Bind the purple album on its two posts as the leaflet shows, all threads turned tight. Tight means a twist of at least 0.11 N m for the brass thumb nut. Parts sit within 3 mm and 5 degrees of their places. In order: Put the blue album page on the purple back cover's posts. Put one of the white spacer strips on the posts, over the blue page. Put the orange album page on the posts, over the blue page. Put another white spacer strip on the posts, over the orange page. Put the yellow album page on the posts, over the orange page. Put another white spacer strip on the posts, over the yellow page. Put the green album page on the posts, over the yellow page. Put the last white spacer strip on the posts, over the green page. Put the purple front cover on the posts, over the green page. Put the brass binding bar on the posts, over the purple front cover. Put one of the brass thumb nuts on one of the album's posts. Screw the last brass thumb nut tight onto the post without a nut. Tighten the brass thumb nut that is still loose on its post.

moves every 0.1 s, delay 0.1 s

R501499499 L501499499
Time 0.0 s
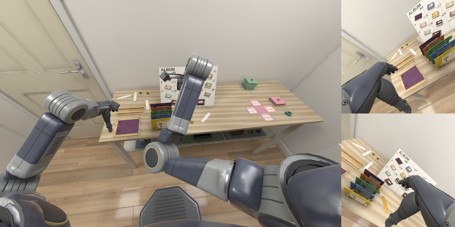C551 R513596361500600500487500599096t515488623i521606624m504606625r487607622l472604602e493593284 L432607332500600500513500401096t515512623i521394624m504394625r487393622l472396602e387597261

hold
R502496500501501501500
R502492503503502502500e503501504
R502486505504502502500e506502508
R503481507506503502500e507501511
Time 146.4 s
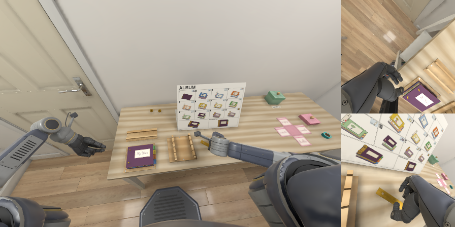C551 R560660326500600500552501585018t516524607i517570608m506544574r490540566l479539560e616589272 L411643313588548496548413505012t515467624i523439625m506440625r490460566l479461560e376583238

hold
hold
R498511499
R497522500
R498520500501500500500
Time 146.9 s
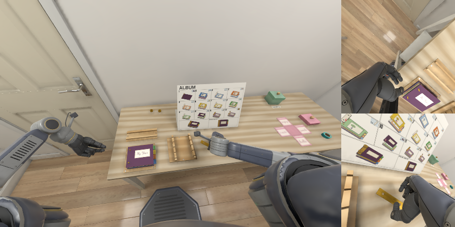C551 R560662326500600499552501585018t516524607i517570608m506544574r490540566l479539560e616590272 L411643313588548496548413505012t515467624i523439625m506440625r490460566l479461560e376583238

R500514499
R501507499
hold
hold
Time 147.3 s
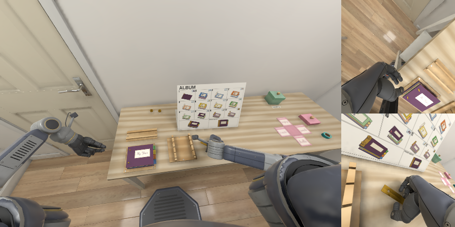C551 R560669326500600500552500585018t516524607i517570608m506544574r490540566l479539560e614594272 L411643313588548496548413505012t515467624i523439625m506440625r490460566l479461560e376583237

Rt501505500i500495500
hold
Ri501495500
Ri501495500
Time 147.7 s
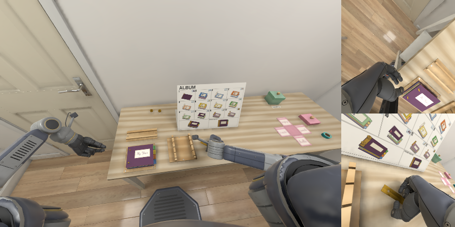C551 R560669326500600500552500585012t517528607i517566608m506544574r490540566l479539560e614594272 L411643313588548496548413505012t515467624i523439625m506440625r490460566l479461560e376583237

Rt500501500i500495500
Rt500502500i500495500
Rt500503500i500495500
Rt500501499i500498499
R500501499t500506497i501494496m500500498r500500497l500500498
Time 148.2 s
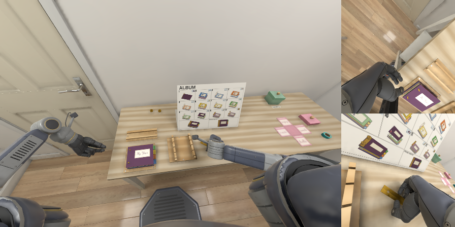C551 R560669327500600500552500585009t517529607i518561609m506544574r490540566l479539560e614594272 L411643313588548496548413505012t515467624i523439625m506440625r490460566l479461560e376583238

Rt501510495i502490494m500500497l501500497
Rt501511495i502489494m500500497r500500497
Rt501510495m500500497r500500497l501501497
Rm500500497r500500497
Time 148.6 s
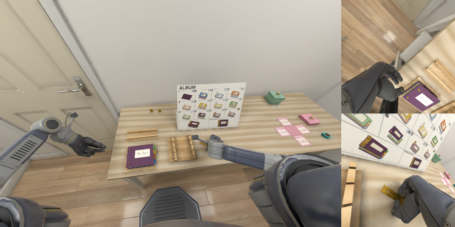C551 R559669326500600500552500585008t517530607i518562608m506544571r490540563l479539557e614594272 L411643313588548496548413505012t515467624i523439625m506440625r490460566l479461560e376583238

Rm500500497r500500497l500500498
Rm500500497r500500497l500500498
R500495499
R501488499m500500497r500501497l500501498
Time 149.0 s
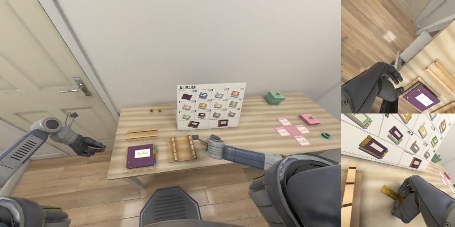C551 R559668326500600500552500585008t518529607i518562608m506544567r490540559l479540554e614594272 L411643313588548496548413505012t515467624i523439625m506440625r490460566l479461560e376583238

R497478499500497500500
R489468498500491500500m500500497l500501498
R483466497500486500500m500501498r499501499e506480511
R480469496500483500500
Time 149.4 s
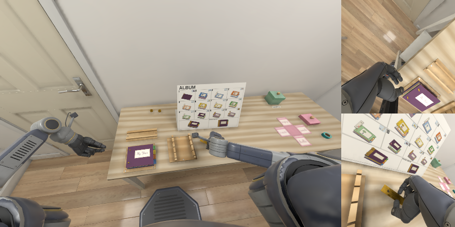C551 R556658326500600500544500590008t518530607i518562608m506544564r490541557l478541552e616590273 L411643313588548496548413505012t515467624i523439625m506440625r490460566l479461560e375583237

R478473496500482500500
R476476496500482500500r500501499l500501500
R474481495500482500500
R471486494500482500500e494492520
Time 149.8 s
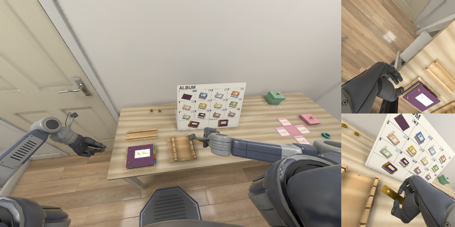C551 R546646324500600500518500598009t518530607i518562608m506545563r490542556l478542551e617582279 L411643313588548496548413505012t515467624i523439625m506440625r490460566l479461560e376583237

R469491494500482500500e491494523
R467495494500482500500e488498524
R465498494500483501500e486501525
R465499494500483501500
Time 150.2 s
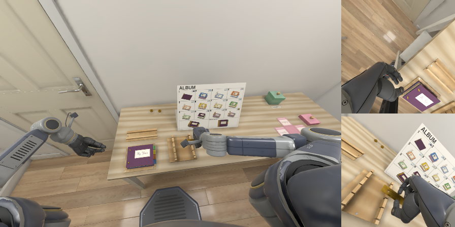C551 R531643322501600500490500599009t518530607i518562608m506545563r490543556l478542551e613580288 L411644313587548496548413505012t515467624i523439625m506440625r490460566l479461560e376583237

R465499494500482500500
R465500493500482500500
R465500493500482501500e480499523
R465499493500482501500e478497523
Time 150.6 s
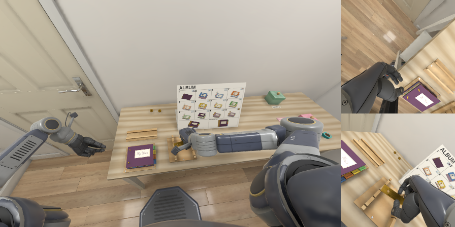C551 R515643319501600500463501593009t518530607i518562608m506545563r490543556l478542551e605581299 L411643312588548496548413505012t515467624i523439625m506440625r490460566l479461560e376583237

R465499494500482500500e477498523
R465500494500482500500e476497522
R466499494500483501500e475495520
R466499494500483501500e475494519
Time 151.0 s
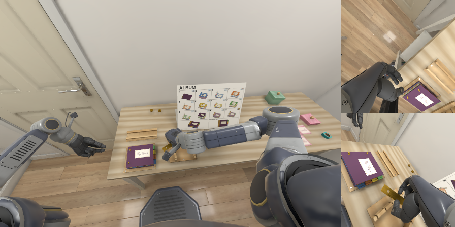C551 R499643316501600499439501579009t518530607i518562608m506545563r490543556l478542551e594580310 L411643312588548496548413505012t515467624i523439625m506440625r490460566l479461560e376583237

R465500493500482501500e473496517
R465499493500482501500e472494516
R465499493500482501500e471491516
R465499494501482501500e470489515
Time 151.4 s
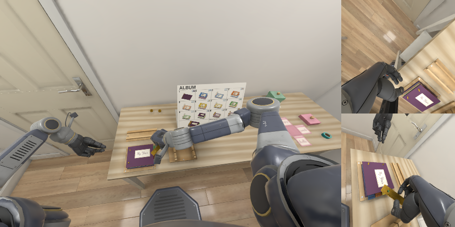C551 R483643314500600499419501559009t518530607i518562608m506545563r490543556l478542551e582577318 L411643312588548496548413505012t515467624i523439625m506440625r490460566l479461560e376582237

R466499494500482500500
R466499493500482500500
R466500494500483501500
R467502494500483501500e467486508
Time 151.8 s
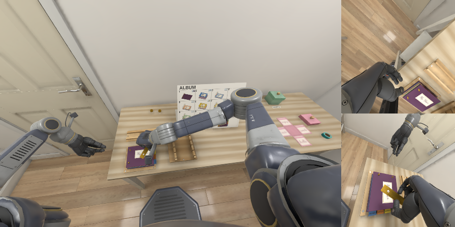C551 R467643311501600500406501534009t518530607i518562608m506545563r490543556l478542551e567572324 L411643312588548496548413505012t515467624i523439625m506440625r490460566l479461560e376582237

R468504494500482500500e465487506
R468508494500482500500e465492503
R469512494500482501500e464498500
R470516494500482501500e467503498
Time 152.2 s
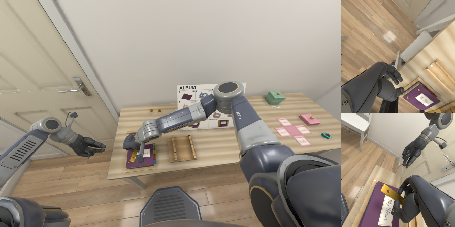C551 R452646309501600500400501507009t518530607i518562608m506545563r490543556l478542551e551568327 L411643312588548496548413505012t515467624i523439625m506440625r490460566l479461560e376583237

R476520495500485501500
R485523497500490501500
R494519497500495501500
R499509498
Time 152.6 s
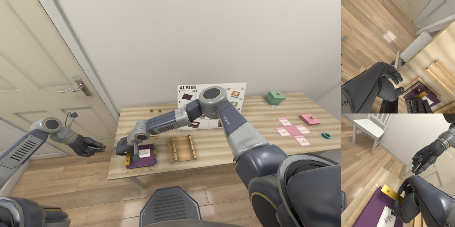C551 R443656307500600499401500488009t518530607i518562608m506545563r490543556l478542551e540572325 L411643312588548496548413505012t515467624i523439625m506440625r490460566l479461560e376582237

Rt499510494
hold
hold
hold
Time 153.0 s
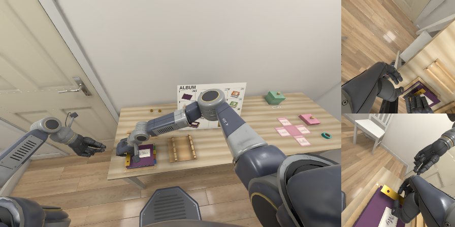C551 R442657307500600499401500487009t518530607i518562608m506545563r490543556l478542551e539575324 L411643312588548496548413505012t515467624i523439625m506440625r490460566l479461560e376582237

hold
R502499499
hold
hold
hold
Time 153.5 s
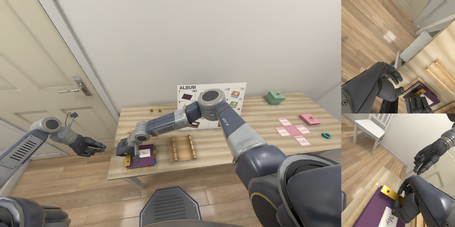C551 R443657307500600499401500488009t517530607i518562608m506545563r490543556l478542551e539575324 L411643312588548496548413505012t515467624i523439625m506440625r490460566l479461560e376582237

R501499498500499500500
R502500497
R502503497500499500500
R501505498
R501505499
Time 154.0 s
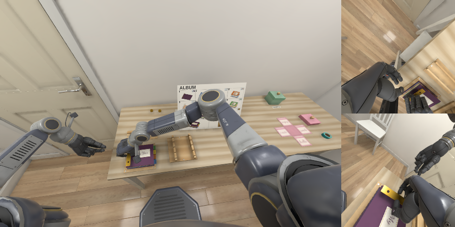C551 R443657306500600500401500486009t517530607i518562608m506545563r490543556l478542551e539575324 L411643312588548496548413505012t515467624i523439625m506440625r490460566l479461560e376582237

R501504499
R501503499
R501502499e498498500
R501501499e497498500
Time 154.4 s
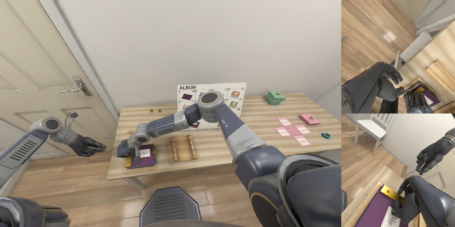C551 R443660306500600499401500486009t517530607i518562608m506545563r490543556l478542551e539577324 L411643312588548496548413505012t515467624i523439625m506440625r490460566l479461560e376582237

hold
hold
Rt500508497i502491496
Rt500503499i501497499
Rt500499500i500501500
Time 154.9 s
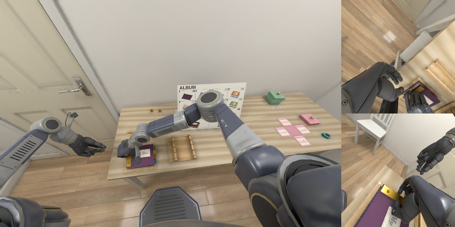C551 R443660306500600499401500486009t517530607i518562608m506545563r490543556l478542551e538576324 L411643312588548496548413505012t515467624i523439625m506440625r490460566l479461560e376582237

Rt500497500i499502500
Rt500496500i499504500
Rt500498500i499504500m500499504r500498502l500499501
Rt500500499i500503499m500500506r500498506l501498505
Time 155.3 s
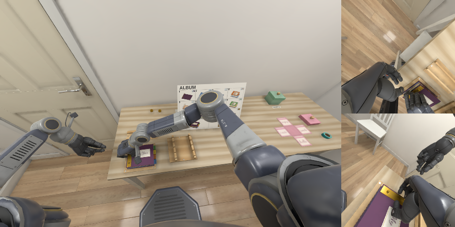C551 R443660306500600499401500486012t517527607i517564609m506545563r490543556l478542551e538576324 L411643312588548496548413505012t515467624i523439625m506440625r490460566l479461560e376582237

Rm500500506r500500505l500499503
Rm500500506r500500503l501499505
Rm500499505r500500502l501499504
R501498499m500499504r500500502
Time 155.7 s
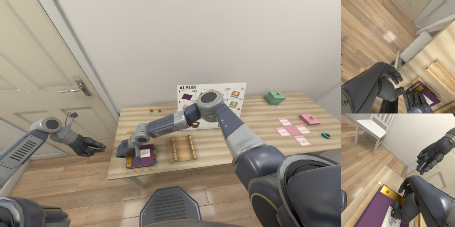C551 R443660306500600499401500486014t517527607i517567608m506544570r490541561l478540555e538576324 L411643312588548496548413505012t515467624i523439625m506440625r490460566l479461560e376582237

R501491499r500500502l500500502
R501484499r500500502l500500501
R502481499r500500502
R502482499
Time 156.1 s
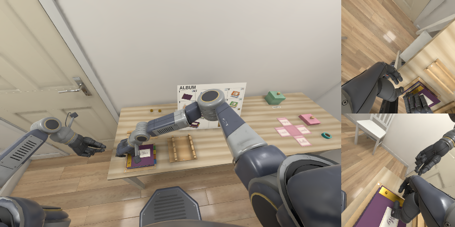C551 R443657306500600500401500486013t517527606i517567608m506543574r490541564l479539559e539574324 L411643312588548496548413505012t515467624i523439625m506440625r490460566l479461560e376582237

R501489499r500499501
hold
hold
hold
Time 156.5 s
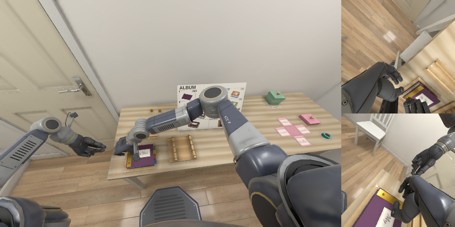C551 R443652306500600499401500486013t517527606i517567608m506543574r490540566l479539559e540572325 L411643312588548496548413505012t515467624i523439625m506440625r490460566l479461560e376582237

Le503508500
Le508520499
R501499499 Le512528499
Le514530500
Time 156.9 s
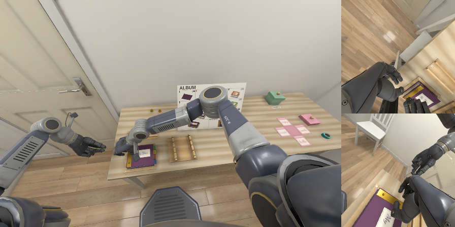C551 R443652306500600499401500486013t517527606i517567608m506543574r490540566l479539559e540572325 L411644312588548496548413505012t515467624i523439625m506440625r490460566l479461560e378587237

Le515529502
Le515526503
hold
hold
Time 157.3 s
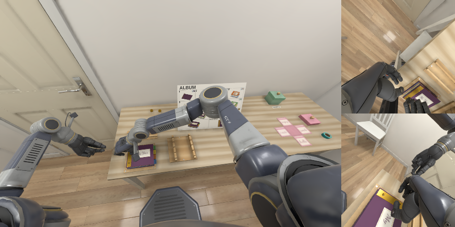C551 R443652306500600499401500486013t517527606i517567608m506543574r490540566l479539559e540572325 L411643312588548496548413505012t515467624i523439625m506440625r490460566l479461560e385600237

hold
R520497504e518495503 L511500512504506503500t500509500i500491500m500490500
R540494510e538490505 L521500524508512506500t500512500i500488500m500488500
R548493513e547491503 L525500528509515507500m500490500
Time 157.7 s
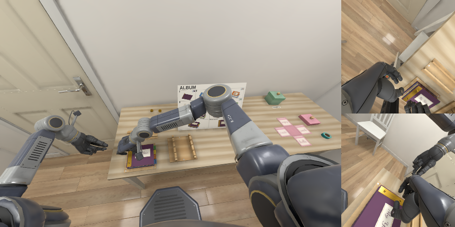C551 R449651308500600500401500486013t517527606i517567608m506543574r490540566l479539559e543571326 L414644316586551492551414498022t515471624i523435625m506435625r490460566l479461560e385600239

R548492513e546494499 L525500528509515507500
R546493512e547497495 L524501528509514507500
R545493511e545497492 L523501527509514507500
R545493511e544496489 L523501526510514507500
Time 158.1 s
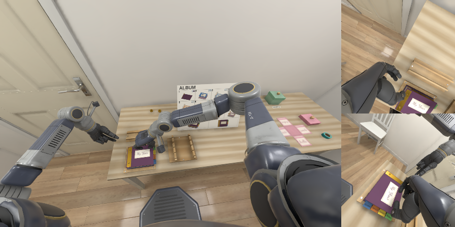C551 R469648314499600500401499486013t517527606i517567608m506543574r490540566l479539559e564567325 L424645328576562481557422474036t514479624i523428625m506428625r490460566l479461560e384598252

R546493512 L524500527510514507500
R546493512 L524500527509514507500
R546493511e540501479 L524500527509513507500
R546493512e538498477 L524501526510513507500
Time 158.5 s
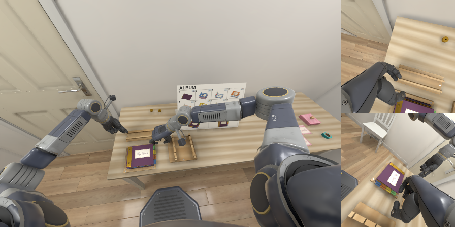C551 R489645320499600500401499486013t517527606i517567608m506543574r490540566l479539559e585567318 L433646341564572474556433451036t514479624i523427625m506428625r490460566l479461560e387595265

R542493511 L524501526509514507500
R525496506 L524500526509514507500
L523501526509514507500
L522502526509514507500
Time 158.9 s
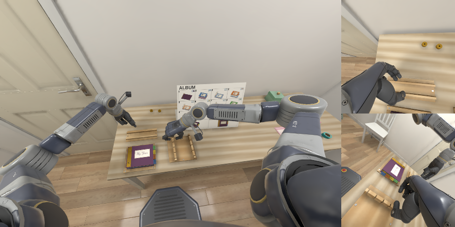C551 R503643324499600500401499486013t517527606i517567608m506543574r490540566l479539559e598567309 L443647353550582473550447431036t514479624i523427625m506428625r490460566l479461560e392593277

L523501526510514506500
R500499499 L524501525510514506500
L524501525509514507500e519491523
L523501525509514507500e520490523
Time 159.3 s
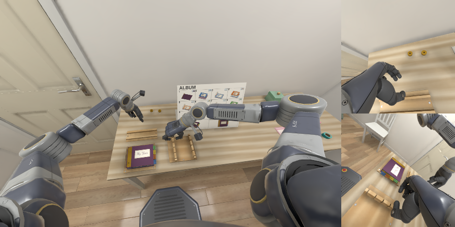C551 R503643324500600500401500486013t517527606i517567608m506543574r490540566l479539559e599567309 L453648365535590475537462415036t514479624i523427625m506428625r490460566l479461560e400590287

L523500526510514507500
R500500499 L523501525510514507500
L523501525509514507500
L523501525509514506500
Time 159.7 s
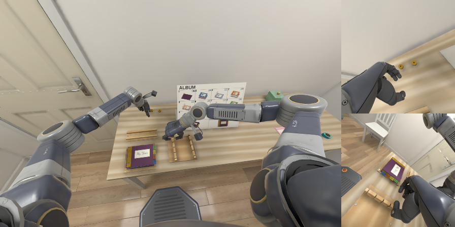C551 R503642324500600500401500486013t517527606i517567608m506543574r490540566l479539559e598566309 L463649377519596482520478404036t514479624i523427625m506428625r490460566l479461560e409587296

L523501525510514506500
L523502524510514507500
L522503524509514507500
L520511522508512506500e530497509
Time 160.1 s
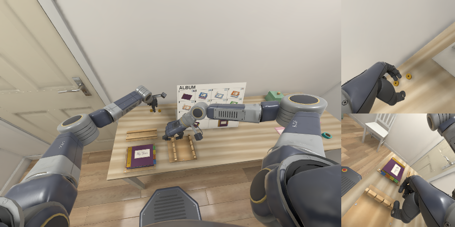C551 R503643324500600500401500486013t517527606i517567608m506543574r490540566l479539559e598566309 L473650390506600492499492400036t514479624i523427625m506428625r490460566l479461560e421585303

L516517518507510504500
L508512509505506503500
L502504501
L499500498
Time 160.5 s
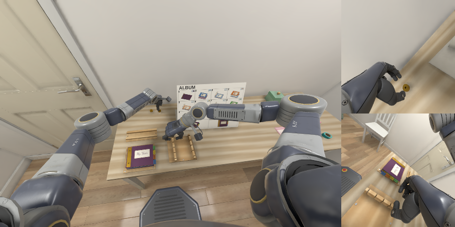C551 R503643324500600500401500486013t517527606i517567608m506543574r490540566l479539559e598566309 L478655397499600500487500401036t514479624i523427625m506428625r490460566l479461560e432586306

hold
hold
hold
R499500499
R498500499
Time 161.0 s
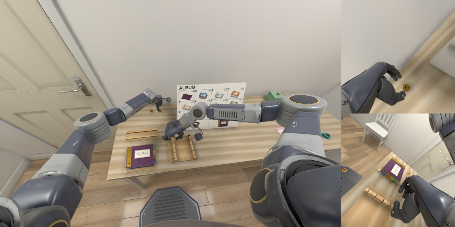C551 R503643324500600500401500486013t517527606i517567608m506543574r490540566l479539559e598567309 L478656397499600500487500401036t514479624i523427625m506428625r490460566l479461560e432586306

hold
hold
hold
L500509498500500499500
L499519497
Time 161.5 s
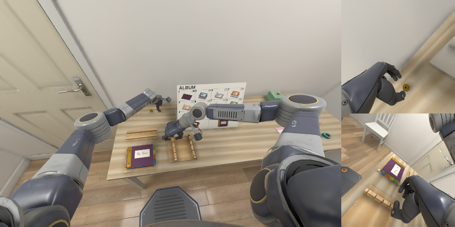C551 R503643324500600500401500486013t517527606i517567608m506543574r490540566l479539559e598567309 L478656397499600500487500401036t514479624i523427625m506428625r490460566l479461560e432586306

L499520497
L499514499500500500500
L500508498
hold
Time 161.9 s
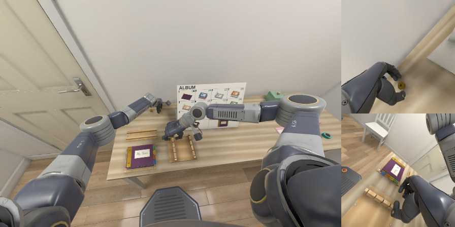C551 R503643324500600500401500486013t517527606i517567608m506543574r490540566l479539559e598567309 L478664396500600500487500401036t514479624i523427625m506428625r490460566l479461560e435589305

hold
hold
hold
L499498498
hold
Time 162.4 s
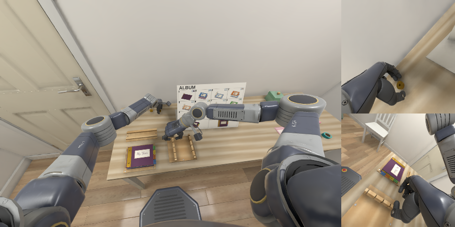C551 R503643324500600500401500486013t517527606i517567608m506543574r490540566l479539559e598567309 L478664396500600500487500401036t514479624i523427625m506428625r490460566l479461560e435590305

hold
L499498499
hold
hold
Lt501495500i500505500m500504500
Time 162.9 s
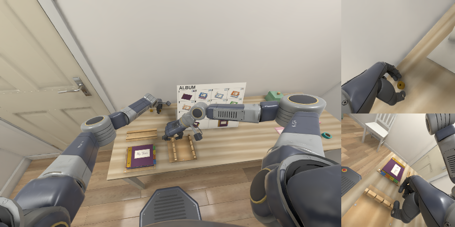C551 R503643324500600500401500486013t517527606i517567608m506543574r490540566l479539559e598567309 L478664396500600500487500401036t514479624i523427625m506428625r490460566l479461560e435590305

hold
Li500505500m500504500
Lt500496500i500505500m500504500
Li500505500m500504500
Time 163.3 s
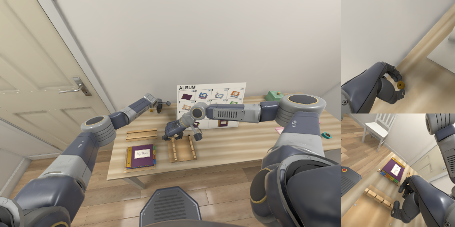C551 R503643324500600500401500486013t517527606i517567608m506543574r490540566l479539559e598567309 L478664396500600500487500401027t515474624i523433625m506432625r490460566l479461560e435590305

Lt500497500i500505500m500504500
Lt500497500i500505500m500505500
Lt500496500i500503500
Lt500501500i500500499m500505500
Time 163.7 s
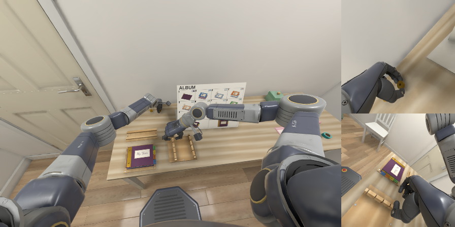C551 R503643324500600500401500486013t517527606i517567608m506543574r490540566l479539559e598567309 L478664396500600500487500401019t515472624i524438626m506438625r490460566l479461560e435590305

Lm500505500
Lt500495499i500504499m500501499
Lt501488497i499506499m500501498r500500498l500500498
Lt501489498m500500499r500500497l501500497
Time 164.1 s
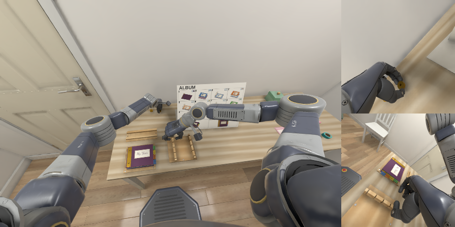C551 R503643324500600500401500486013t517527606i517567608m506543574r490540566l479539559e598567309 L478664396500600500487500401017t515472624i524439625m506440625r490460566l479461560e435590305

Lt501490498i499506499m500502499r500500497
Lt501490498i499507498m500503499r500500497l501499497
Lr500500497
Lt502490497r500500497l500500498
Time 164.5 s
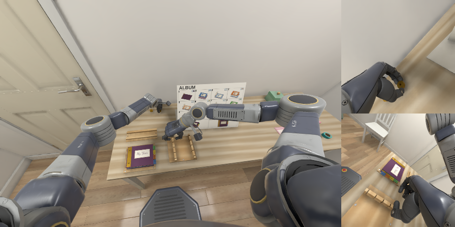C551 R503643324500600500401500486013t517527606i517567608m506543574r490540566l479539559e598567309 L478664396500600500487500401016t514470624i524439626m506440625r490460562l479460556e435590305

Lt502489497i499507498r500500497l500500498
Lm500503499l500500498
L499496498i499508498r500499497l500499498
L499489498t502488497l500499498
